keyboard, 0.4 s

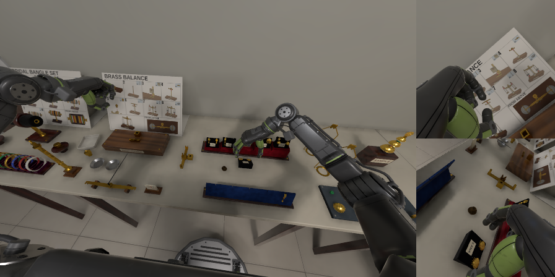R 173 489 359, 0 98 -18, -99 2 10, 79, tips 16 0 124, 24 94 125, 6 94 126, -10 40 66, -22 40 59. L -355 283 442, 11 93 36, -27 37 -89, 6, tips 18 -32 106, 18 -63 108, 6 -43 74, -10 -40 66, -22 -40 59. Base. Camera 553, 0 73 68, 100 0 0

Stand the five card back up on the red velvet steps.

R> a4 f20 s4 x1
